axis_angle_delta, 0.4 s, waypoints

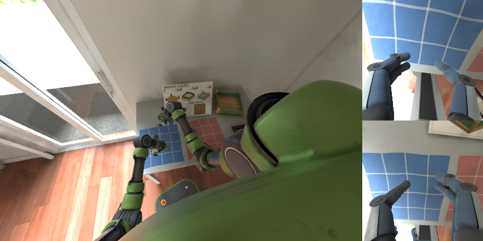R 570 -170 931, 16 -3 -99, -19 -98 0, 50, tips 0 -34 146, 12 33 147, -12 33 147. L 398 -48 900, 1 2 -100, -26 -96 -2, 50, tips 0 34 146, 12 -33 146, -12 -33 146. Base. Camera 94 -36 1726, 47 -27 -84, -50 -87 0

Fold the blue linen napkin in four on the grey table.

right position: 5.7 5.2 -6.9; rotation: 0.11 0.76 -0.64 11.9; gripper: 5.0; thumb: 0.0 0.0 0.0; index: 0.0 0.0 0.0; middle: 0.0 0.0 0.0
left position: -2.5 1.8 -4.2; rotation: 0.00 0.02 -1.00 3.2; gripper: 5.0; index: 0.0 0.0 0.0; middle: 0.0 -0.1 0.0
base: 0.0 0.0 0.0
